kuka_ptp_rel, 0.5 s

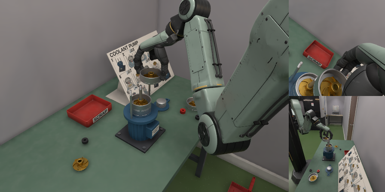R joints 40 11 124 26 -105 -31, 495 -220 300, 0 0 -100, 100 7 0, 77, tips 19 10 149, 31 105 150, 8 105 150, -13 51 67. Torso joints 755. Camera 85 327 678, 51 -63 -58, -77 -63 1

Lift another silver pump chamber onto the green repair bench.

PTP_REL {A1 12.65, A2 -0.73, A3 -9.03, A4 5.06, A5 3.93, A6 -13.54}
GRIP(62.1)
